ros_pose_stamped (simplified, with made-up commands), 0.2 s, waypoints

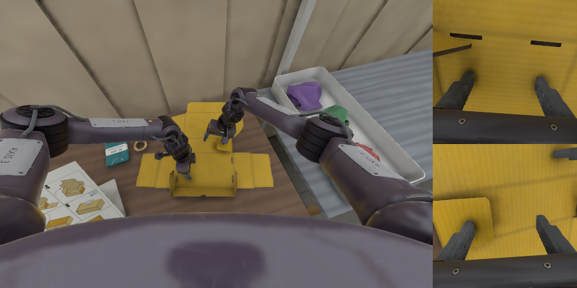R 549 9 829, 0 33 -94, 1 94 33, 80. L 426 120 795, 0 -9 -100, 100 0 0, 80. Base. Head 0 60. Camera 119 1 1538, 50 0 -87, 0 -100 0
right_pose: {position: {x: 0.5493, y: 0.0095, z: 0.8288}, orientation: {x: -0.003, y: -0.986, z: -0.168, w: 0.002}}
right_gripper: {position: 0.0801}
left_pose: {position: {x: 0.4257, y: 0.1202, z: 0.7954}, orientation: {x: 0.707, y: 0.706, z: -0.033, w: 0.034}}
left_gripper: {position: 0.0799}
base: {forward: 0.0000, left: 0.0000, turn_left: 0.000}
head: {pan: 0.001, tilt: 1.045}

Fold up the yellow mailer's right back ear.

right_pose: {position: {x: 0.5533, y: 0.0155, z: 0.8088}, orientation: {x: -0.003, y: -0.987, z: -0.159, w: 0.003}}
right_gripper: {position: 0.0800}
left_pose: {position: {x: 0.4217, y: 0.1197, z: 0.7794}, orientation: {x: 0.707, y: 0.705, z: -0.036, w: 0.038}}
left_gripper: {position: 0.0800}
base: {forward: -0.0002, left: -0.0001, turn_left: 0.000}
